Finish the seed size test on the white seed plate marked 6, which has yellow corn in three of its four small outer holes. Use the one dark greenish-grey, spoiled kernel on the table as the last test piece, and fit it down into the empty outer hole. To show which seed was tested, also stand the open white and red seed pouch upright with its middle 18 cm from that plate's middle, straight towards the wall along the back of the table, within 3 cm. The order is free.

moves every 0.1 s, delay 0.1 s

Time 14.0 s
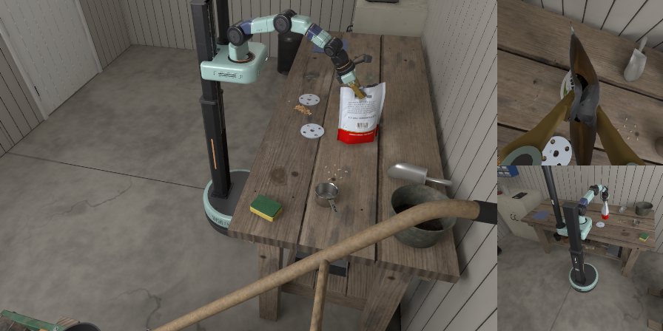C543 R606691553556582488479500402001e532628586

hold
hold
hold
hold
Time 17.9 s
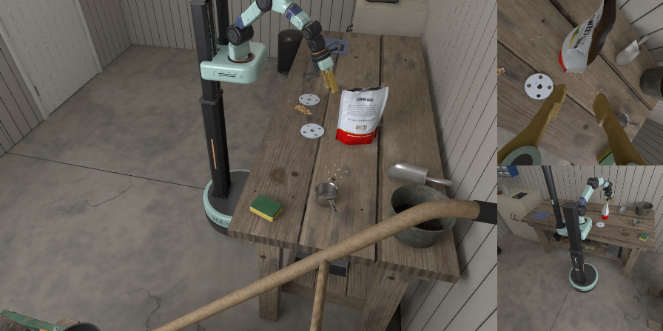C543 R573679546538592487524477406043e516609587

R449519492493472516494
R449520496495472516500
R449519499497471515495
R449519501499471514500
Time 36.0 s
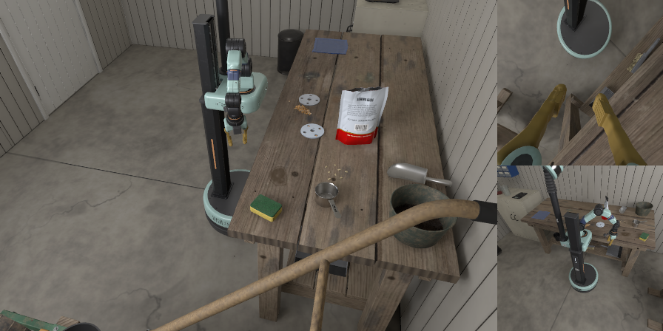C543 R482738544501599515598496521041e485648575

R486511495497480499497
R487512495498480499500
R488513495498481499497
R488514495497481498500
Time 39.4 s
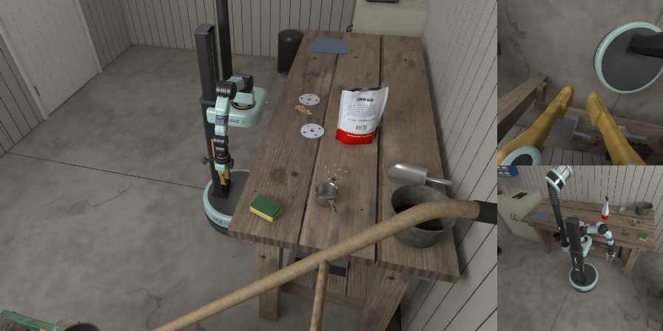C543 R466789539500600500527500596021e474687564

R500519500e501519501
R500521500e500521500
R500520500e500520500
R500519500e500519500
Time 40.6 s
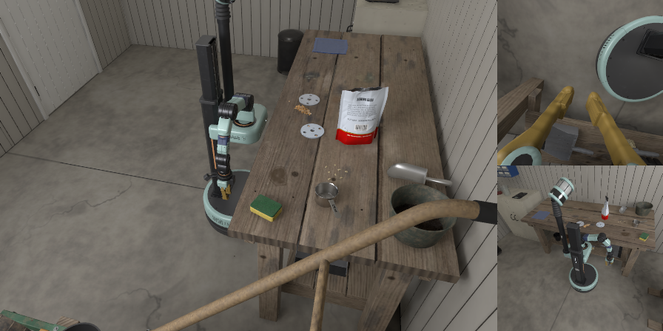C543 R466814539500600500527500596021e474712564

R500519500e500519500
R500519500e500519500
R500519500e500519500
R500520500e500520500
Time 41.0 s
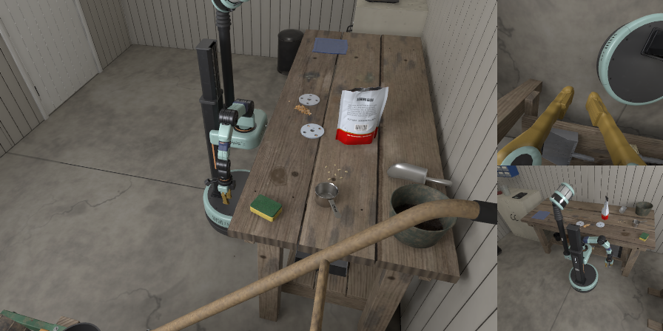C543 R466823539500600500527500596021e474721564

R500520500e500520500
R500520500e500520500
R500519500e500519500
R500519500e500519500
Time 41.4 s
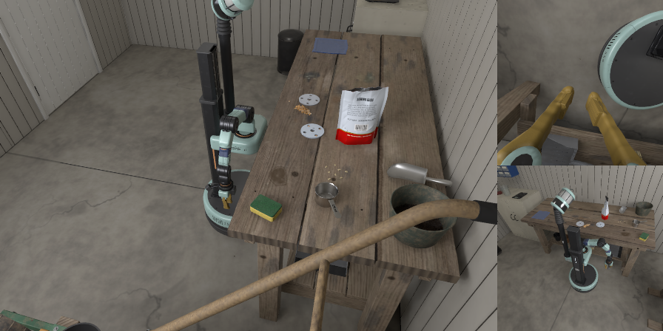C543 R466831539500600500527500596021e474729564

R500518500e501518501
R500521500e500521500
R500521500e500521500
R500520500e500520500
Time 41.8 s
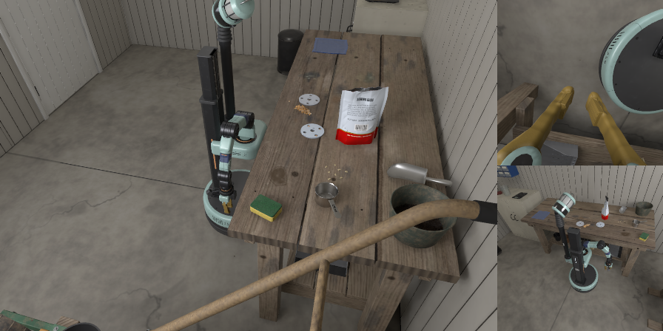C543 R466840539500600500527500596021e474737564

R500519500e500519500
R500519500e500519500
R500520500e500520500
R500520500e500520500
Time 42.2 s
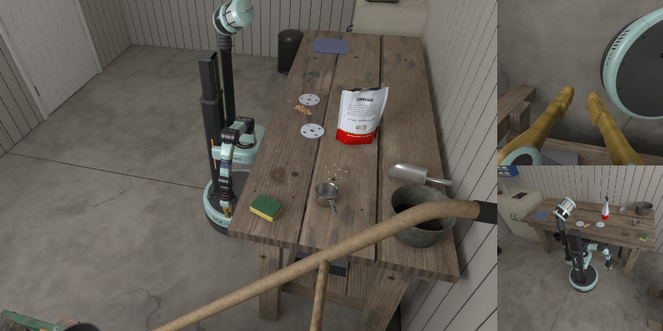C543 R466848539500600500527500596021e474746564

R500519500e500519500
R500518500e501518500
R500519500e500519500
R500519500e500519500
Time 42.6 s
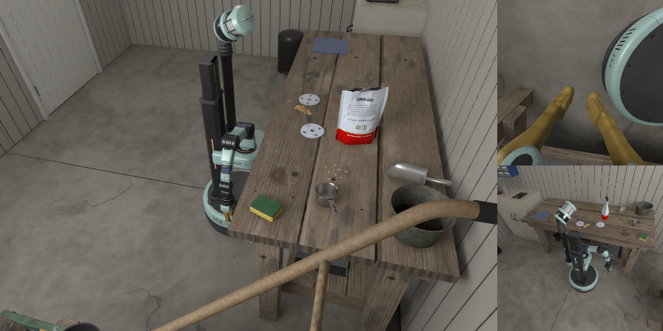C543 R466856539500600500527500596021e474754564

R500518500e500518501
R500515500e501516502
R500512500e501513502
R500509500e501509501
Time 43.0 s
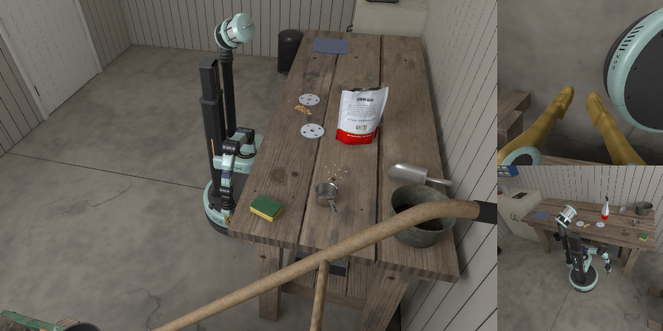C543 R466864539500600500527500596021e474762565

R500506500
hold
hold
hold
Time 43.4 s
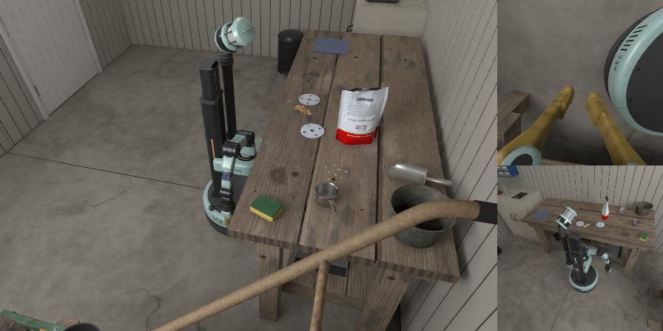C543 R466866539500600500527500596021e474764565

hold
R500502500e501502500
R500506500e501506501
R500510500e501511501
R500515500e500515500
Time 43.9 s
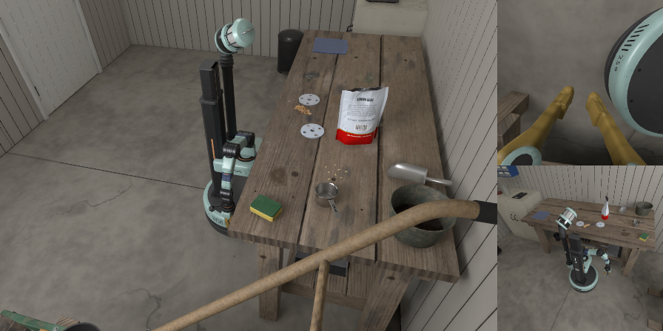C543 R466868539500600500527500596021e474766565

R500520500e500519499
R500524500e500523498
R500525500e500524499
R500524500e500523499
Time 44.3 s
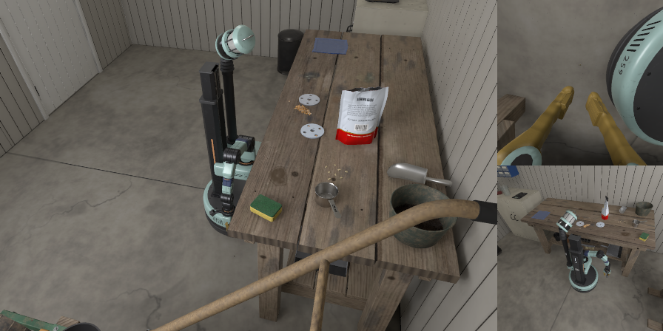C543 R466877539500600500527500596021e474774565

R500520500e500520500
R500519500e500519500
R500519500e500519500
R500519500e500519500
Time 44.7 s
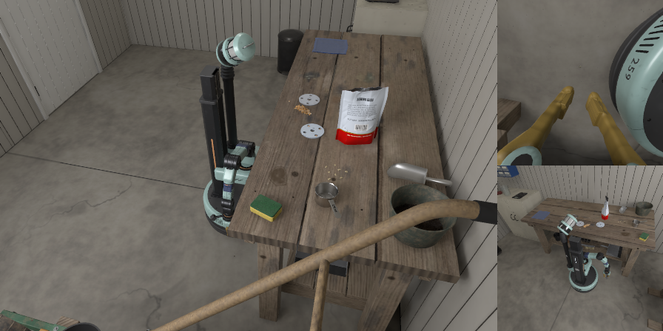C543 R466886539500600500527500596021e474783564

R500520500e500520500
R500520500e500520500
R500519500e500519500
R500519500e500519500
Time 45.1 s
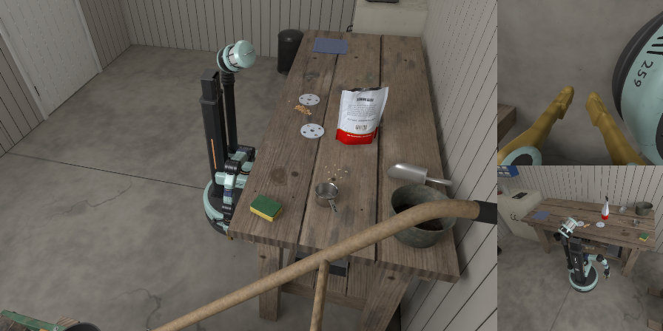C543 R466894539500600500527500596021e474791564

R500519500e500519500
R500519500e500519500
R500518500e501518500
R500518500e501518500
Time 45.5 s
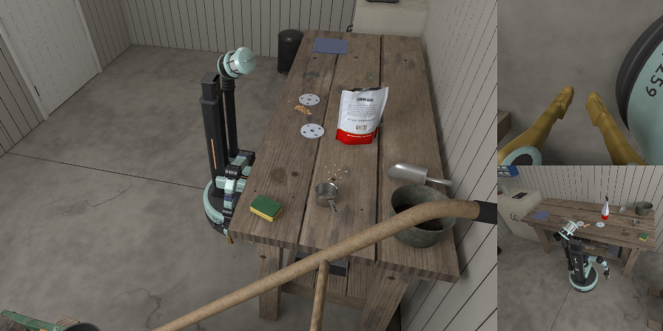C543 R466902539500600500527500596021e474799564

R500519500e500519500
R500519500e500519500
R500519500e500519500
R500518500e500518500
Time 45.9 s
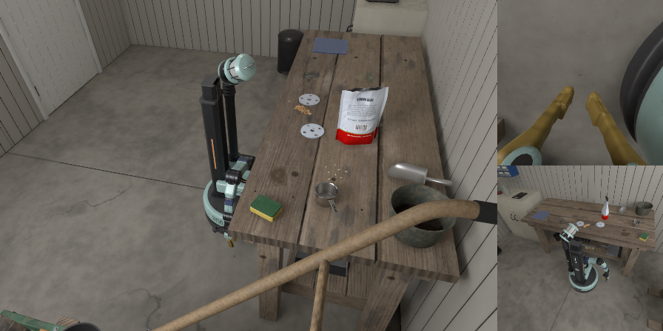C543 R466910539500600500527500596021e474807564

R500518500e500518500
R500518500e500518500
R500518500e500518500
R500518500e500518500
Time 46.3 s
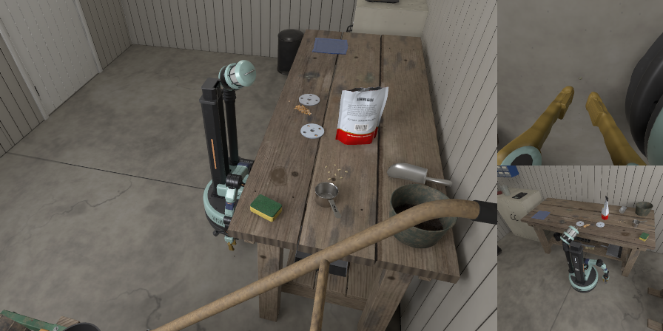C543 R466918539500600500527500596021e474815564

R500517500e501517501
R500513500e501515503
R500508500
hold
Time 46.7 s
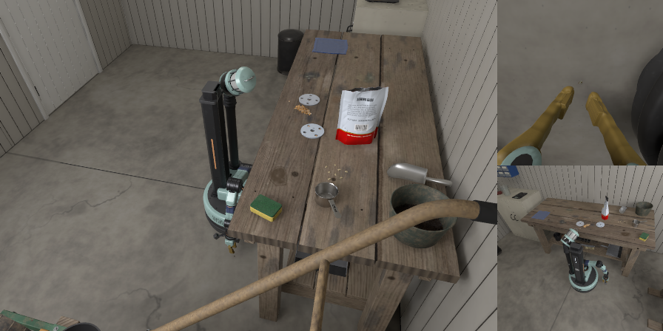C543 R466925539500600500527500596021e474822565

hold
hold
hold
R500503500500497500500
R500506500500494500500
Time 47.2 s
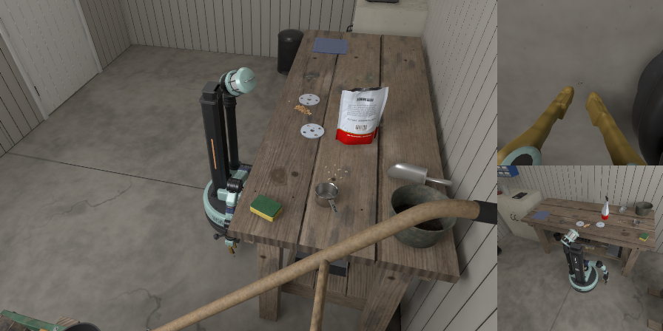C543 R466925539500600500527500596021e474823565

R501509500500490500500
R501511500500487500500
R501512500500485500500
R501512500499484500500
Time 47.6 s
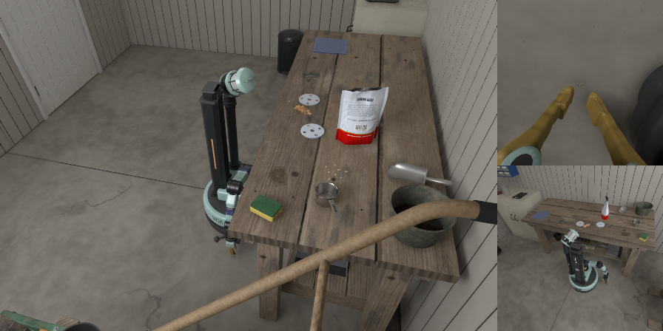C543 R466928539500600500514500599021e474826564

R500511500499483500500
R500510500500484500500
R500512500500488500500
R500515500500493500500
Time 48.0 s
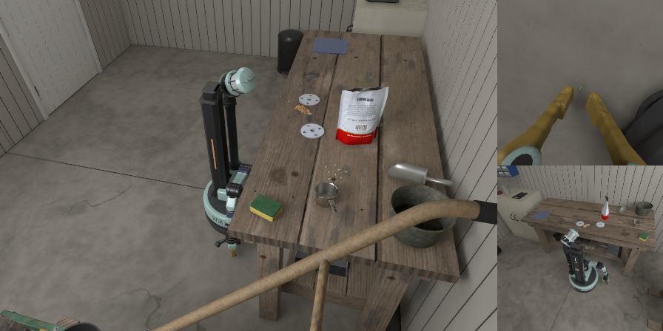C543 R466933539500600500489500599021e473830562

R500513500
R500510500
R500507500
R500506500
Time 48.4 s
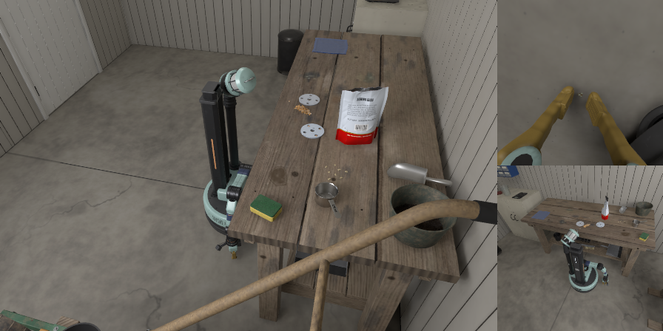C543 R466938539500600500483500599021e473835561

R500505500
R500504500
hold
R500501500
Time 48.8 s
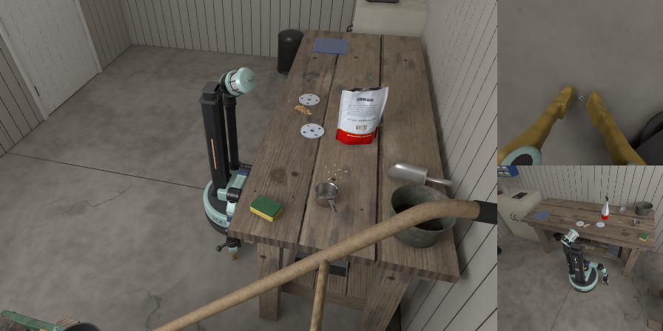C543 R466941539500600500483500599021e473836561

hold
hold
R500502500
R500503500
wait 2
R500499500
R501496500500500500490
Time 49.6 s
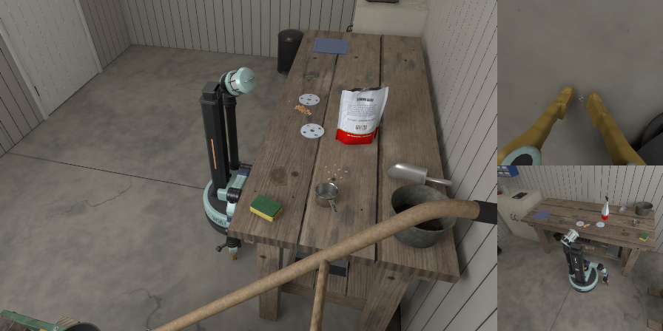C543 R466941539500600500483500599021e473837561

R502496498500500500487
R503499497
R502500497
R501500499
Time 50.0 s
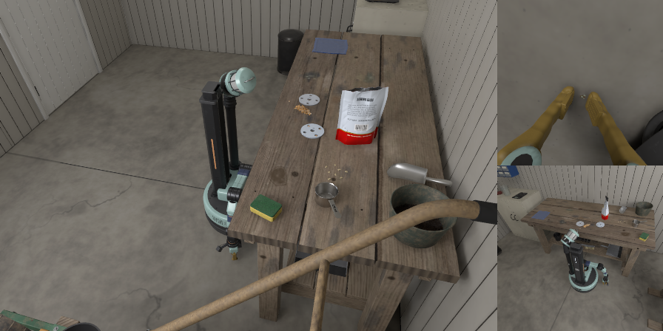C543 R467940538500600500483500599013e474836561

hold
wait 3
R500504500
R500507500
R500506501
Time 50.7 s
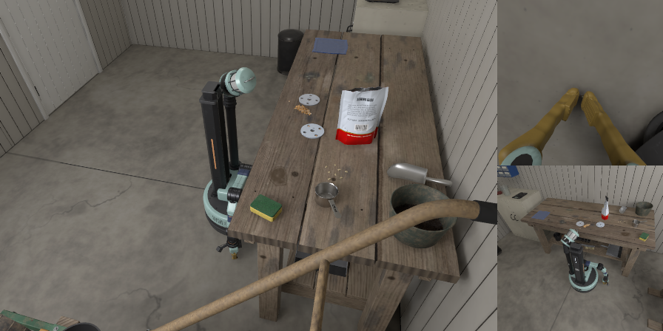C543 R467940538500600500483500599006e474837561

R500505502
R500506503
R499506504
R499505503
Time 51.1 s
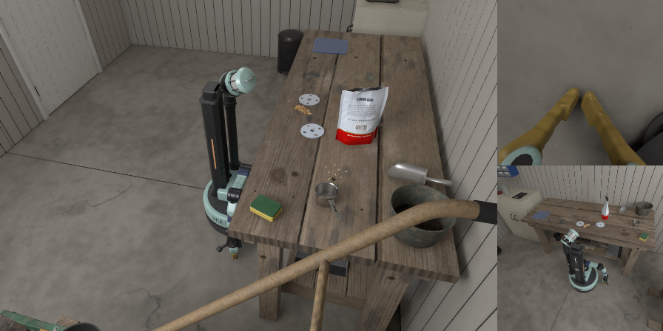C543 R467941539500600500483500599006e474837561

R499503503500500500494
R499504504
R499504505
hold
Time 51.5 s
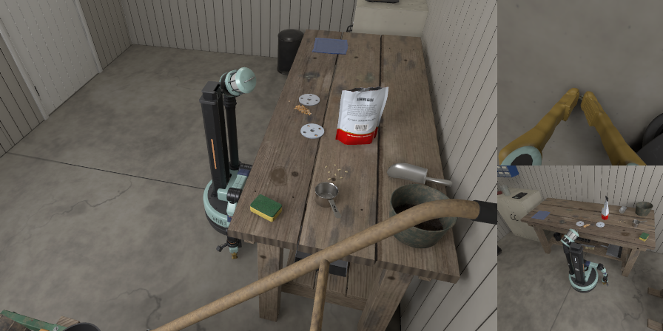C543 R467941539500600499483501599006e473837561

R500505503
R500505504
hold
hold
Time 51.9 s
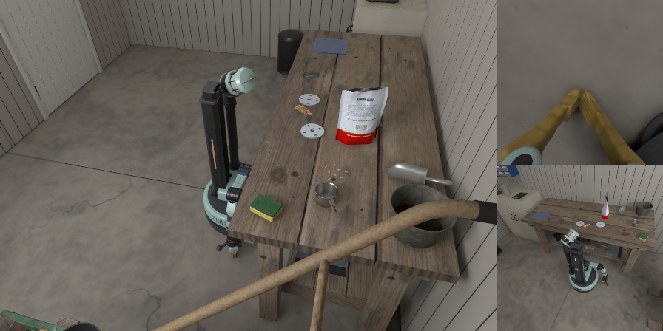C543 R467941540500600499483501599000e473836561

hold
R500503504
R500502504
R500499504
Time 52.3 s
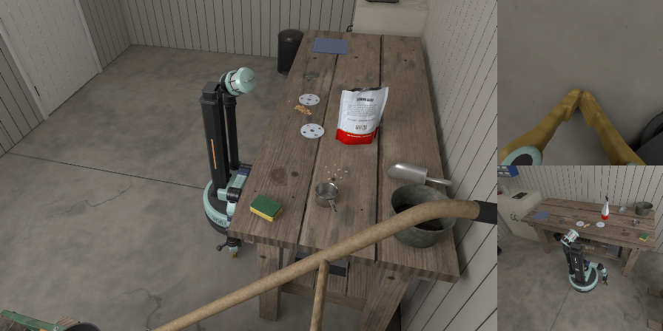C543 R467941540500600499483501599000e473836561

R500496503
R500496501
hold
hold
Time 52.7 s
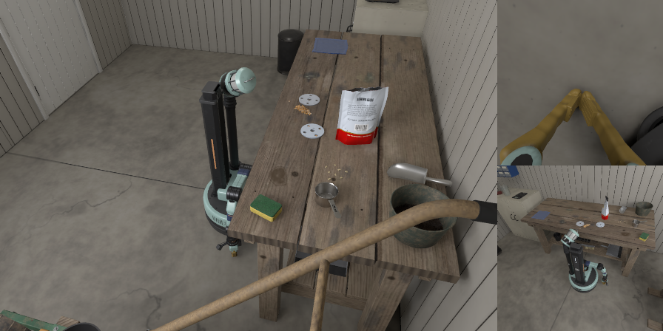C543 R467940541500600500483500599000e473835561

hold
hold
R500500500500500500521
hold
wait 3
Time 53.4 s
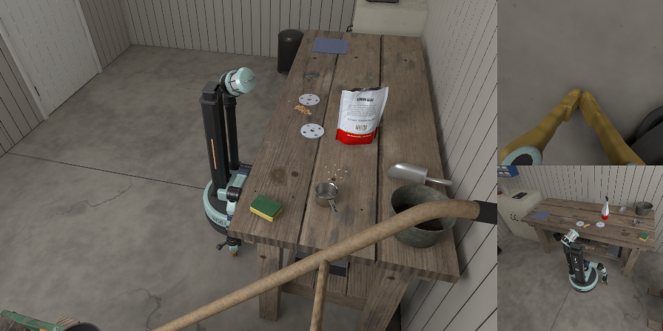C543 R467940541500600500483500599001e473835561

hold
hold
hold
R501500499500494500487
R501500498500488500500
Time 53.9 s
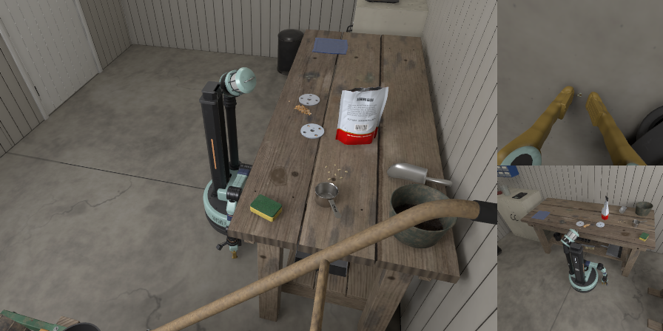C543 R467940541500600500482500598021e473835561

R501500498500486500500
R502500498500486500500
R502500498500486500500
R502500498500487500500
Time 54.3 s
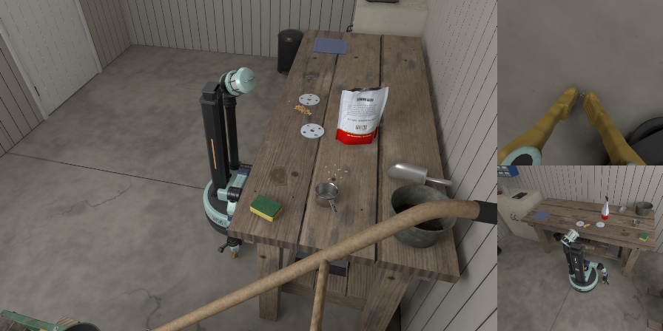C543 R468940540500600500463500593006e474835561

R501500498500492500500
R500501499
R500503500
R500504500
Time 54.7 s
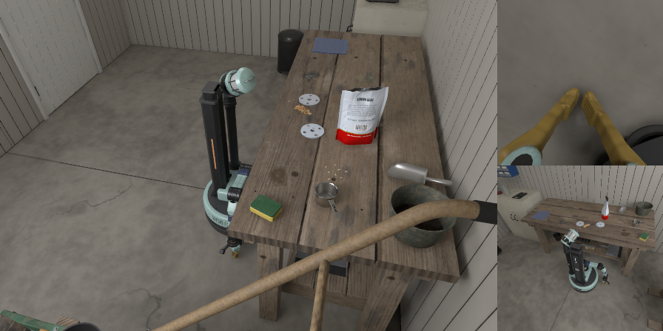C543 R468940539500600500454500589006e474835561

R500503500
R500504500
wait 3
R499503501
R499503502
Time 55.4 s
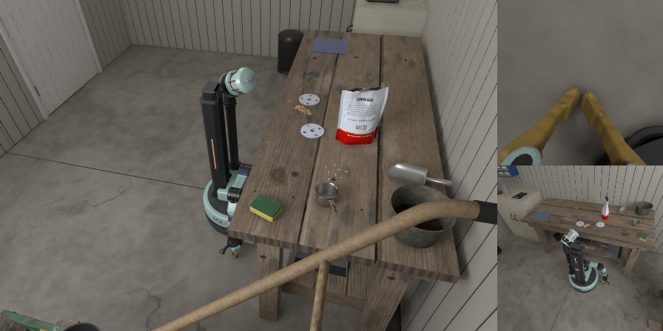C543 R468941539500600500454500589006e474836561

R499503502
hold
hold
R500502500
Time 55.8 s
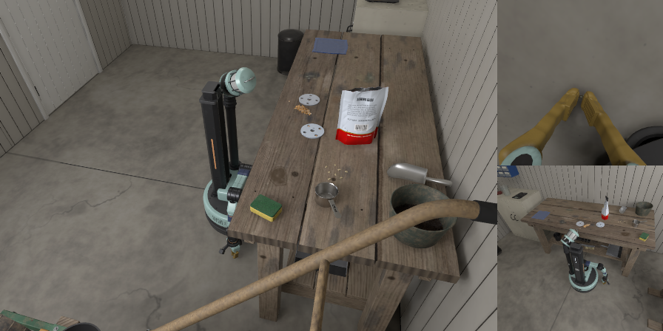C543 R467941540500600500454500589006e474836561

hold
R500501500
R500499499
R501496499
R502497497
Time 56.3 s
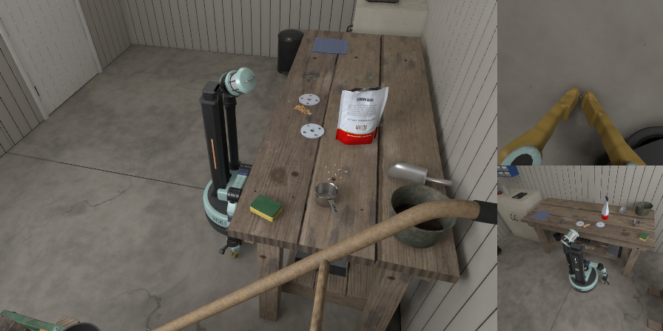C543 R467941540500600500454500589006e474836561

R503499495
R502502496
R501503499
R500503500
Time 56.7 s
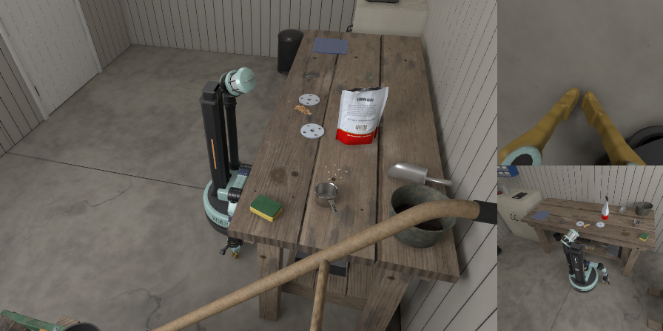C543 R468940538500600500454500589006e474836561

R500503500
R499503501
R499503502
R498503503
R498503504
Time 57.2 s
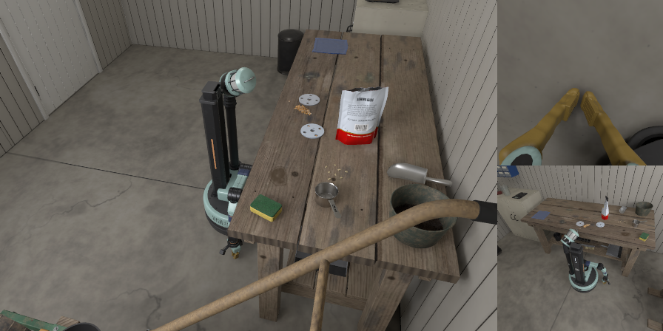C543 R468941539500600500454500589005e474836561

hold
hold
hold
hold
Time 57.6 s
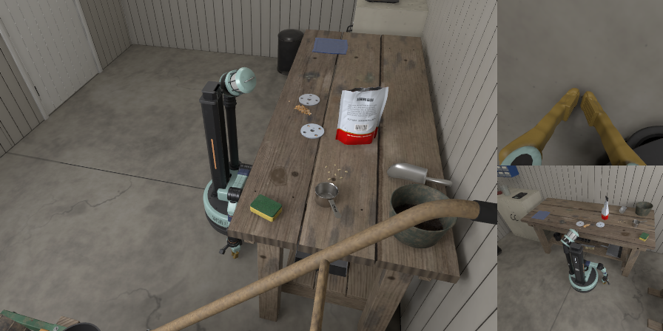C543 R468940539500600500454500589005e474836561

hold
R499503502
R499503503
R499503503
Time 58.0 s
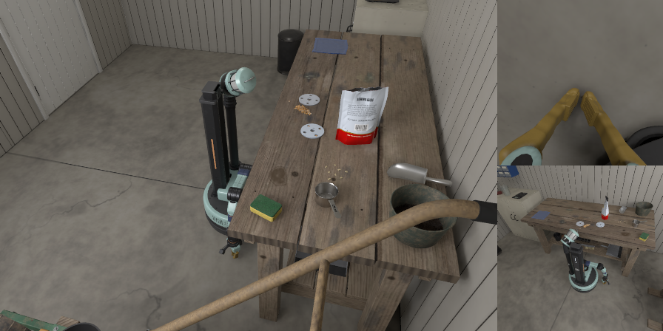C543 R468940539500600500454500589005e474836561

hold
hold
hold
hold
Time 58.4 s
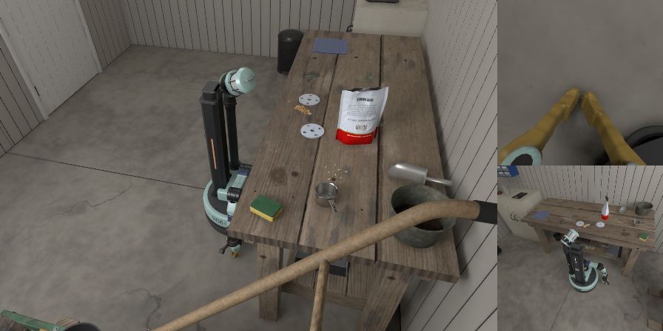C543 R467941540500600500454500589006e474836561

hold
R499503501
hold
hold
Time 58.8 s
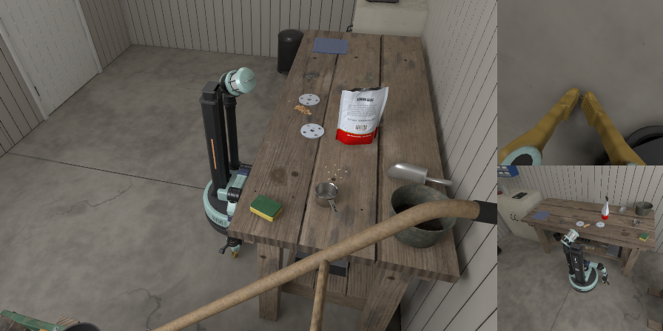C543 R467941540500600500454500589006e473836561

R500502500
R500502500
hold
hold
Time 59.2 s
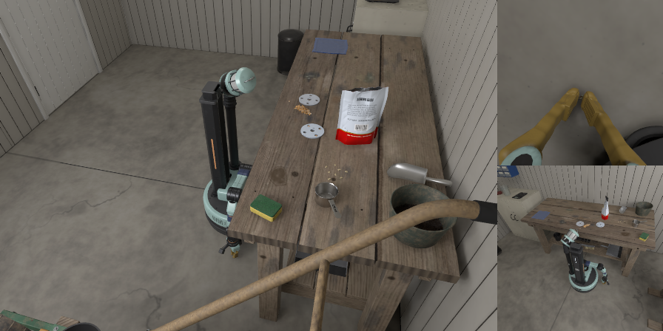C543 R467941541500600500454500589006e473836561

hold
R500502500500499500494
R500503500
R500503500
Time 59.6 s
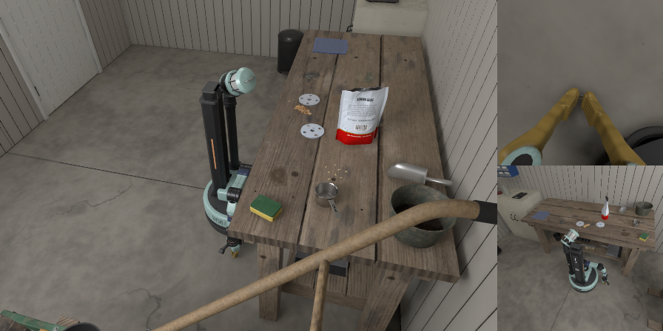C543 R467941541500600500453499589006e473836561

R499503501
R499503503
hold
R498503503
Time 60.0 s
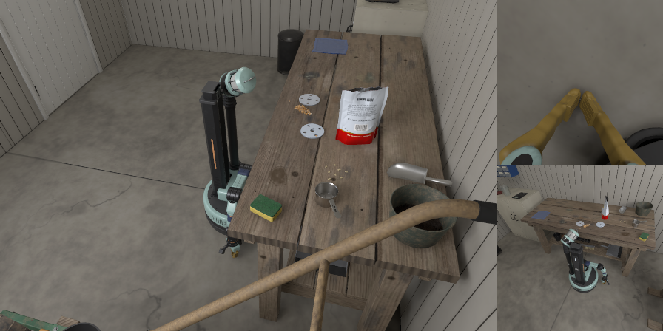C543 R467941540500600500453500588002e473836561

R498503504
hold
hold
R500502501
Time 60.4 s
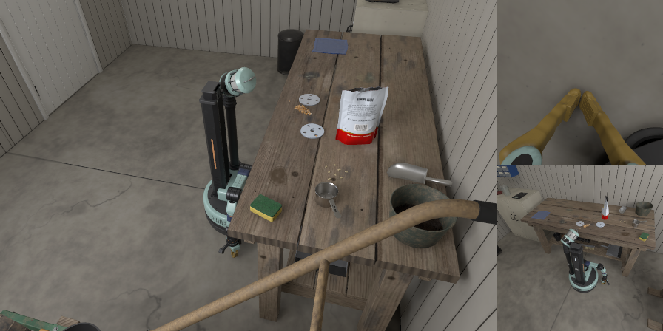C543 R467941541500600500453500588002e473836561

R500501501
R500499501
R500496500
R500493500
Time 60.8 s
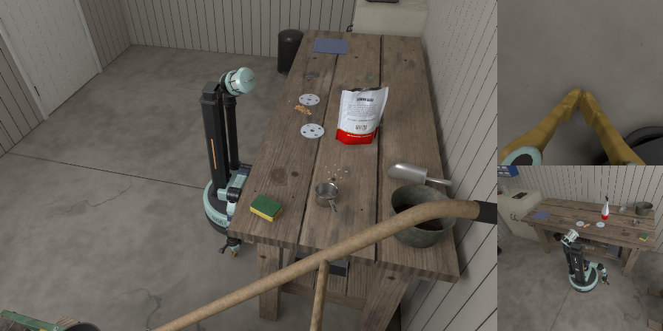C543 R467941541500600500453500588000e473836561

R500491500
R500494500
hold
hold
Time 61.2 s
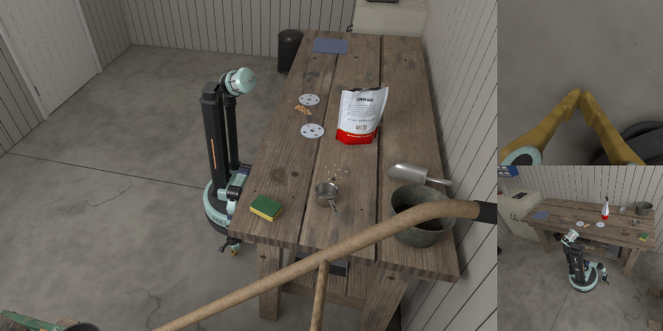C543 R467938541500600500453500588000e473833562

R500503500500500500521
R500506500
R500505500
hold
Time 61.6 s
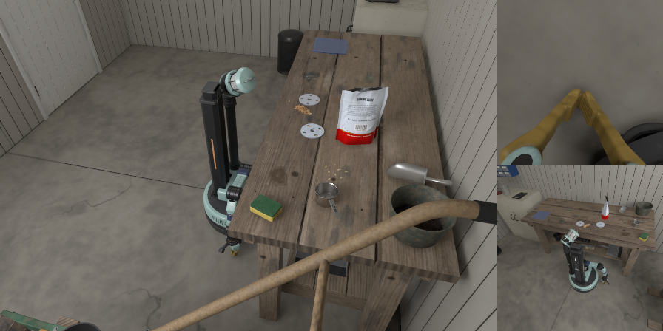C543 R467940541500600500453500588000e473834561

hold
hold
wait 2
R501500500500494500500
R501500501500487500500
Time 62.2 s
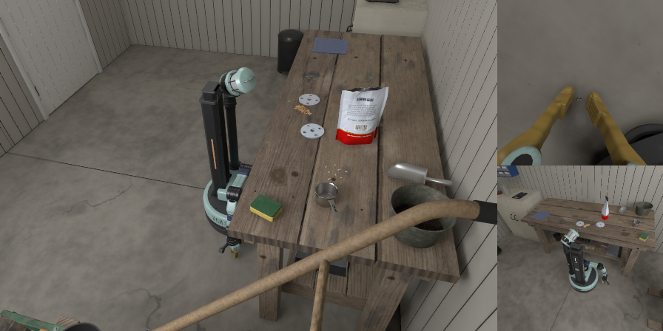C543 R467940541500600500453500588021e473835561

R502500501500484500500
R502500501500483500500
R502500501500483500500
R502500501500484499500
